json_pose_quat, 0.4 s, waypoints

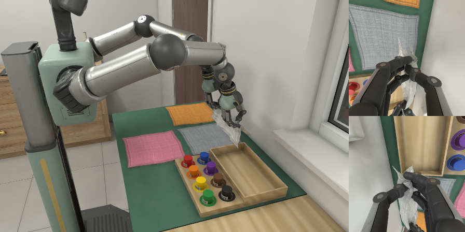R 670 -229 179, 29 0 -96, -96 0 -29, 0, tips 0 -3 142, 23 2 143, 0 14 148, -23 2 144. L 662 -61 186, 30 -1 -95, 95 0 30, 0, tips 0 5 142, 23 2 143, 0 -13 148, -23 1 143. Base. Camera 173 -1104 721, 23 86 -46, 96 -27 -2
{"right": {"position": [0.670, -0.229, 0.179], "rotation": [0.105, -0.701, 0.698, -0.105], "gripper": 0.000, "thumb": [0.000, -0.003, 0.142], "index": [0.023, 0.002, 0.143], "middle": [0.000, 0.014, 0.148], "ring": [-0.023, 0.002, 0.144]}, "left": {"position": [0.662, -0.061, 0.186], "rotation": [0.111, 0.700, 0.698, 0.102], "gripper": 0.000, "thumb": [0.000, 0.005, 0.142], "index": [0.023, 0.002, 0.143], "middle": [0.000, -0.013, 0.148], "ring": [-0.023, 0.001, 0.143]}, "base": [0.000, 0.000, 0.000]}

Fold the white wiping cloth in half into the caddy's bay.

{"right": {"position": [0.670, -0.236, 0.178], "rotation": [0.107, -0.700, 0.698, -0.103], "thumb": [0.000, 0.005, 0.138], "index": [0.023, 0.001, 0.143], "middle": [0.000, 0.000, 0.143], "ring": [-0.023, 0.001, 0.144]}, "left": {"position": [0.662, -0.067, 0.186], "rotation": [0.106, 0.701, 0.698, 0.106], "thumb": [0.000, -0.005, 0.138], "middle": [0.000, 0.002, 0.143], "ring": [-0.023, 0.002, 0.143]}, "base": [0.000, -0.094, 0.000]}
